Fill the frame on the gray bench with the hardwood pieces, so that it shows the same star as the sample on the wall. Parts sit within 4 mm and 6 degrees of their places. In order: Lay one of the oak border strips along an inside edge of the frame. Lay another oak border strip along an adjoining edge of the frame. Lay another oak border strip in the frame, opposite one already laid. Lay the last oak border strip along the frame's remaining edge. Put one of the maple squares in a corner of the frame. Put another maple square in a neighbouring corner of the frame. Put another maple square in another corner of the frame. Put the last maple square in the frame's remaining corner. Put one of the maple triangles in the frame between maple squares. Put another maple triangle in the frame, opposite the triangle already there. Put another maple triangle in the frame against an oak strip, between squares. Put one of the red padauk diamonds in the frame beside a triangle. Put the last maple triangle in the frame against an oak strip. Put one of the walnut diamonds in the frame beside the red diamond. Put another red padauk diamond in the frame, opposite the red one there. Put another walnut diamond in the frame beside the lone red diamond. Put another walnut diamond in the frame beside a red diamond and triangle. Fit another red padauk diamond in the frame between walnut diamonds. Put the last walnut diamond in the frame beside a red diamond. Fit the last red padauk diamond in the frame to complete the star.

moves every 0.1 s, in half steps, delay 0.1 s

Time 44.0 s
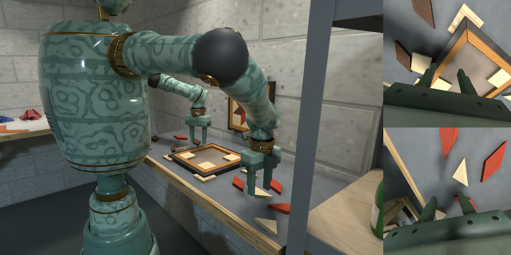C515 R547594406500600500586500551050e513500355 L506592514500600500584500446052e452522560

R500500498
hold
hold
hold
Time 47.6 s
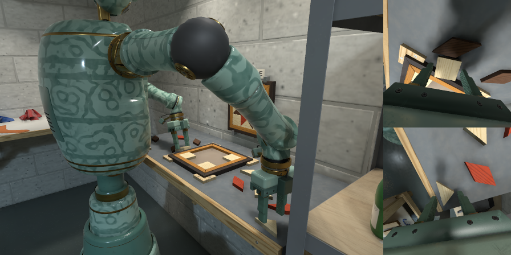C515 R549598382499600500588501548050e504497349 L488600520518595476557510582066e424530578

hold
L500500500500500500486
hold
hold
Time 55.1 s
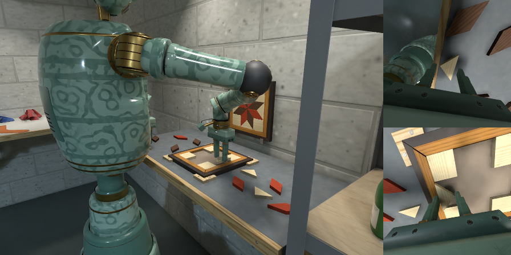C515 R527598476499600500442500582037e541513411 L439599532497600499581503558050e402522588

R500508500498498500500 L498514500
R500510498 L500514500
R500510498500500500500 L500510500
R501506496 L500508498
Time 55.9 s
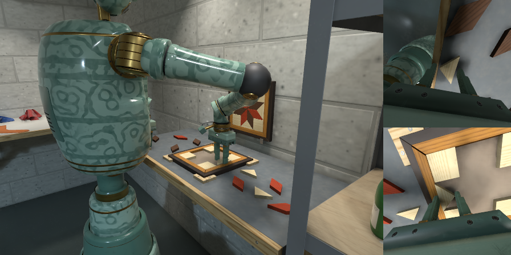C515 R527600475499600499442500581037e541515411 L439603532497600499581503558050e402524588

hold
L498500500500500498497
L498498500
R500494500 L498488500500500500500
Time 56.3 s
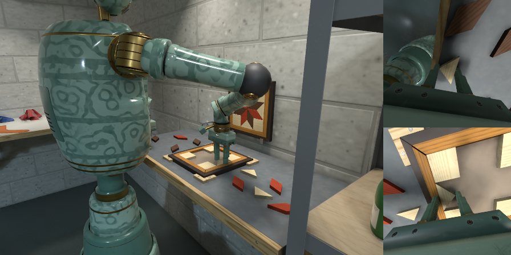C515 R527600475499600499442500581041e541515411 L440603532497600498581503558038e401524588

R502486498500502500500 L500476500
R505478489500514500500 L506464497500496500500
R509474475500528500509 L513456494500486500500
R520476449500546500500 L540460485502466500500
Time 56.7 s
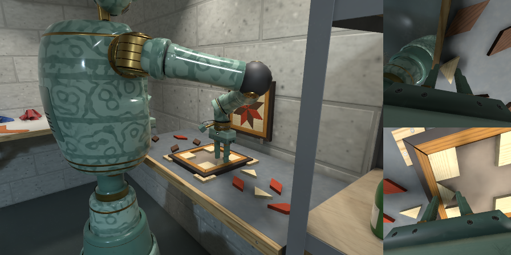C515 R528598474499600499445500583041e541514409 L440599532498600498581503559037e401522589

R529482428500560500500 L567470473502448500500
R535490415500570500500 L594482464500436500500
R539496410500570500500 L610492460500430500500
R537500409500570500500 L614498457500428500500
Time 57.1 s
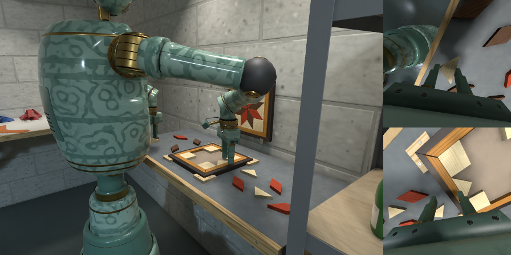C515 R533594461499600500482500598050e538511395 L452592527499600498557502582037e415520586

R537500409500570500500 L615500457500428498500
R537500409500570500500 L615500457500430498500
R537500409498570500500 L615500457500430498500
R537504411498570500500 L615502457500428498500
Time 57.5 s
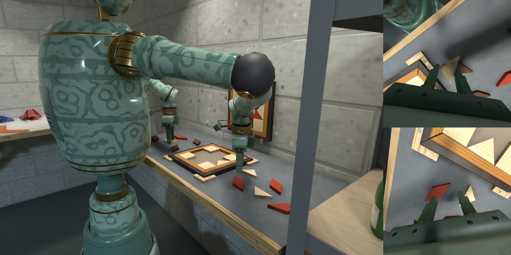C515 R541594442499600500532500595050e531509377 L476592518499600498509502600037e436521576

R537508413500568500500 L614506457499428496500
R532512421500566498500 L600512463498432496500
R526516434500560498500 L583514469498440498500
R515516460500540500500 L552514483500458498500
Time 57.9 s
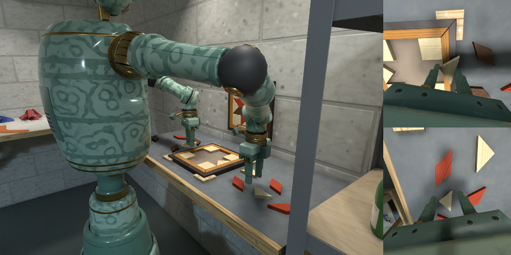C515 R549596424499600500574501568050e524506366 L499593509501600497460503591037e451521562

R508512481500520500500 L525512493500478498500
L508508499500492498500
R500500498500502500500 L502502500500498498500
hold
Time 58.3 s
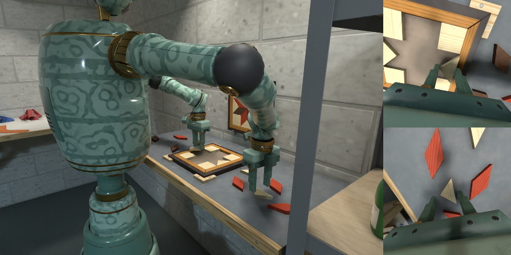C515 R551598419499600500585501552050e522506364 L507596507501600497442503581037e455523556

L498500502
L498500502
hold
hold
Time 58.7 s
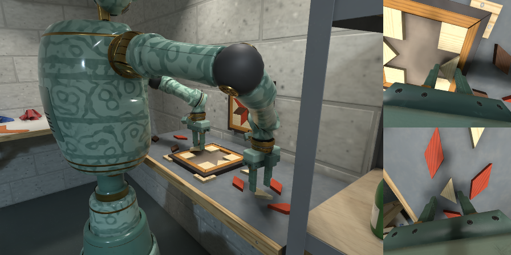C515 R551598418499600500586501552050e522505364 L507596507502600497442504581037e455523556

hold
R498506502 L500502500
R498510502 L500506500
R498508502 L498508500
R500504500 L498506500
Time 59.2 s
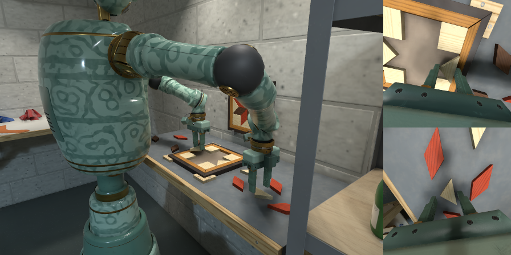C515 R551599419499600500586501552050e522506365 L507596507502600497442504581037e455523556

R500508498 L498506500
R498514498 L500508500
R498514500 L500508500
R500510502 L498506500
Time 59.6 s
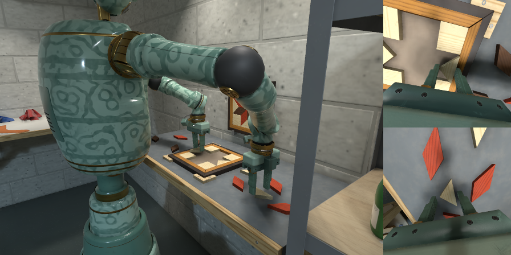C515 R551601419499600500586501552050e523507365 L507598507502600497442504581037e455524556

R500506500 L496504502
R498504500 L497502504
L496500502
R500500500
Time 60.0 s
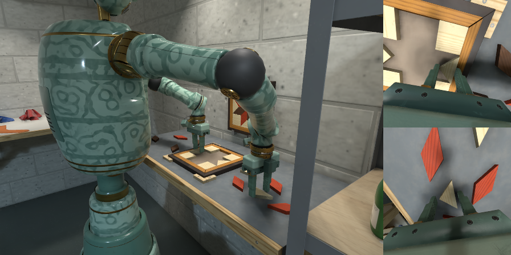C515 R551603419499600500586501552050e523507366 L506599507502600497442504581037e454525556

hold
hold
R498498500500500498485 L498500502502500502504
hold
L498500502500500500500
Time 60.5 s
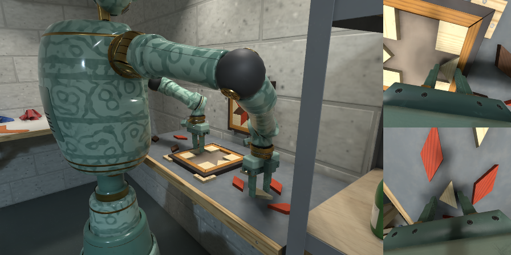C515 R551603419500600500586500552050e523508366 L506599507502600497442503581037e454525556

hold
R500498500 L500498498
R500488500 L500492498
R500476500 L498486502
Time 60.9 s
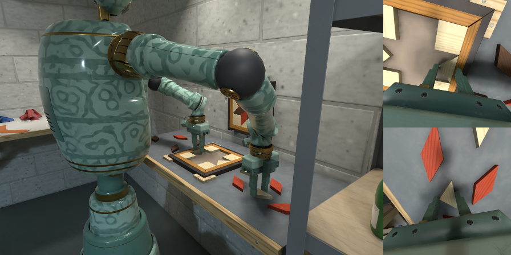C515 R551603419500600500586500552037e523507366 L506599507502600497442503581041e454525556

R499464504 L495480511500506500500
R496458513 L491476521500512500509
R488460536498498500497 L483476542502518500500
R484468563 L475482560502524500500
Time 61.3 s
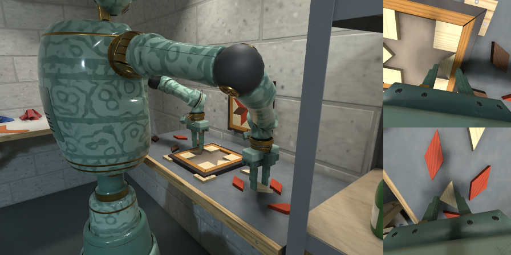C515 R550597420500600500586500552038e522505364 L505596509502600497445504583050e453523559

R479482587500498502500e539512551 L471490572502526500500
R476494600 L471496576500526500500
R475498604500496500500 L471500576500528502500
R473500604 L469500575502528502500
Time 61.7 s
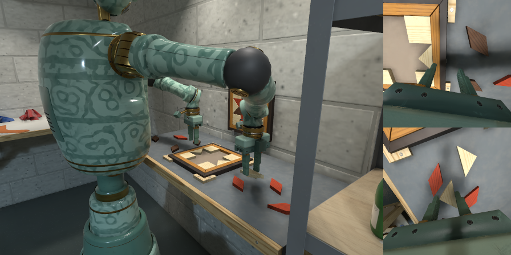C515 R547593436499600499585501553037e529508373 L500593523502600498461503592050e445520569

R473498604 L469500576502526500500
R473500604500498500500 L469500576502526500500
R473500604500496500500 L469500576502528502500
R475498604 L469500575502528502500
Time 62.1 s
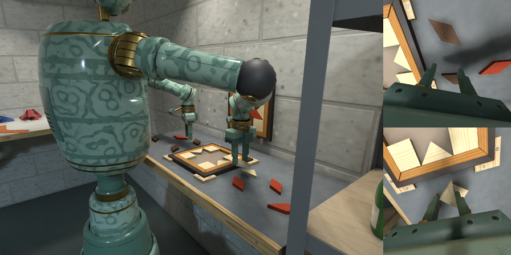C515 R542593458500600499584501554037e537513391 L494593539502600499480502598050e434520578

R475498604502498500500 L469500575502526500500
R473498604502498500500 L469500575502526500500
R473502604502496500500 L469504576502528502500
R475506602 L471508574500528502500
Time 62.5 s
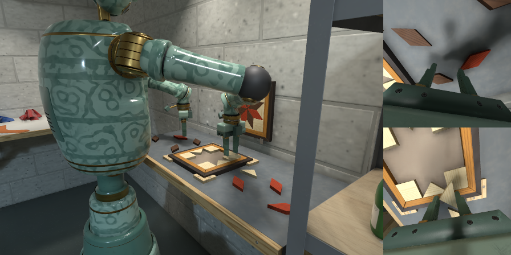C515 R536593480499600499583501556037e540517411 L488593555501600500499500600050e424519584

R477512590 L474514566500526500500
R481514573500498500500 L479516555502522500500
R487512544 L486516534502514500500
R495510521502498500500 L494512515502508500500
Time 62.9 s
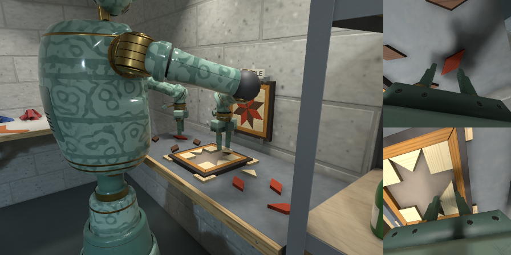C515 R532595499499600499582501557037e538520430 L482596569501600500518500598050e415519587

L498506502
hold
hold
hold
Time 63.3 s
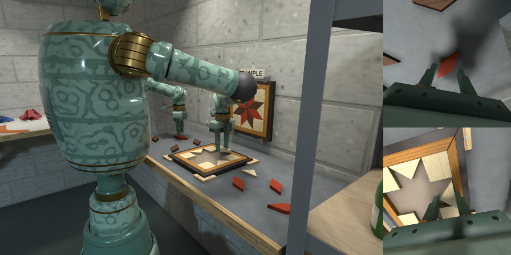C515 R531596501499600499581501558037e537521432 L482598571501600500522499598050e414520587

hold
hold
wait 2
R498504500 L500504500
R498508500 L500510500500500502500
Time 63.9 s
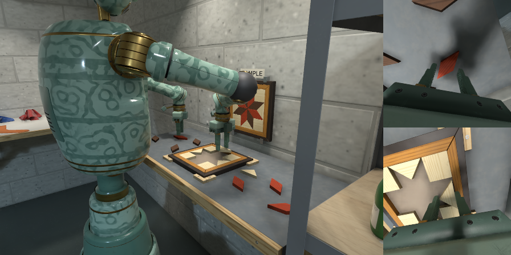C515 R531597501499600499581501558037e538521432 L482598571501600500521499598050e414520587

R498512500 L500514498
R500512500 L500516498
R500512500 L500514500
R500510500 L500512500
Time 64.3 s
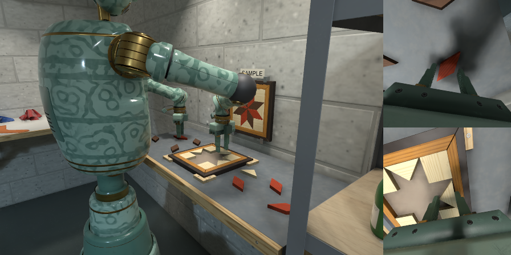C515 R531599501499600499581501558037e537522433 L482601571500600500521500598050e416521586

R502506502
R504502503 L498504500
R502500502
hold
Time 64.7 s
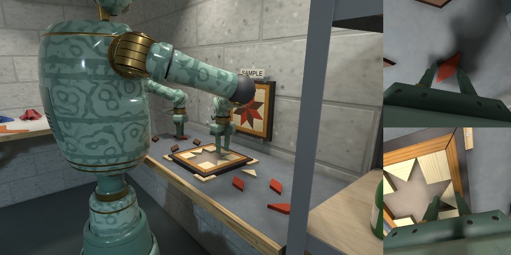C515 R532600502499600499581501558037e537523433 L482602571500600501521499598050e416522585

hold
R500500500500500500504 L500500498500500500486
hold
hold
L500500500500500500497
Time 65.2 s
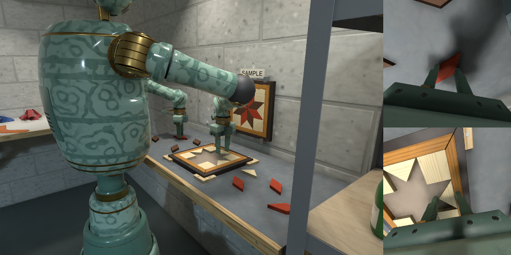C515 R532600502499600499581501558041e537523433 L482602571500600501521499598038e416522585

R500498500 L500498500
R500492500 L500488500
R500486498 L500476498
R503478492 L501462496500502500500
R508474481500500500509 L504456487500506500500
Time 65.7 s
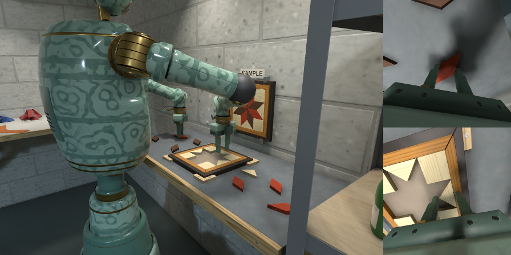C515 R532599502499600499581501558041e537522433 L482600571500600501521500598038e415521586

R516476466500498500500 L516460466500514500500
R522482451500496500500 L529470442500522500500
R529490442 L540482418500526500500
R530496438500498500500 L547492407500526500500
